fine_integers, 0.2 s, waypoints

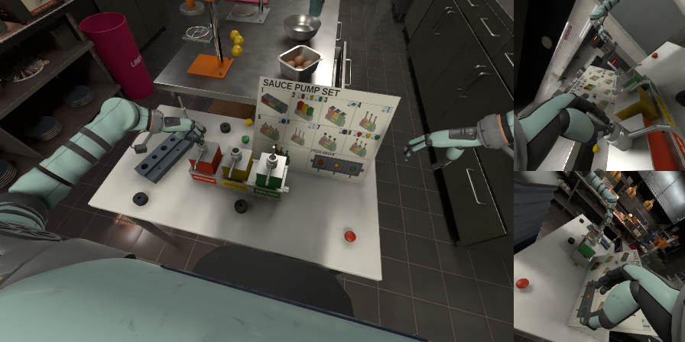R 440 -299 287, 0 0 -100, 26 97 0, 44, tips 12 11 105, 18 67 106, 3 67 106. L 439 299 202, 19 -27 -94, -45 83 -33, 0, tips 12 -37 103, 22 -49 105, 5 -46 104. Base. Head 14 57. Camera 68 16 703, 52 13 -85, 24 -97 0
44035,-29877,28731,-4097,-31118,7,4368,1205,1084,10471,1825,6708,10591,295,6717,10572,43943,29916,20207,-7507,28917,-4792,0,1223,-3709,10323,2155,-4884,10541,538,-4610,10407,0,0,0,2388,9938

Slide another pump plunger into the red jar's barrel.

44060,-29853,28737,-4097,-31119,10,4419,1218,1055,10470,1821,6714,10588,299,6724,10568,43973,29905,20449,-7502,28914,-4795,2788,1223,-1709,10423,2055,-6084,10541,538,-6110,10507,3,6,0,2369,9942
